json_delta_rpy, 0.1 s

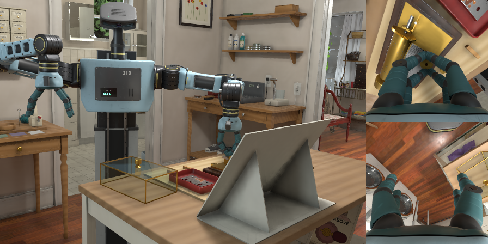R 447 -235 240, 0 0 -100, 7 100 0, 112, tips 19 -66 131, 19 66 131, -19 66 131, -19 -66 131. L 474 388 98, 0 0 -100, -42 -91 0, 0, tips 19 2 130, 19 -6 132, -19 -3 130, -19 6 131. Base. Camera 1703 -63 435, -96 21 -18, 21 98 3

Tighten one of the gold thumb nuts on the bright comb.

{"left": {"position": {"x": -0.3, "y": -0.1, "z": 0.1}, "rotation": {"roll": 0.0, "pitch": 0.0, "yaw": -11.7}}}
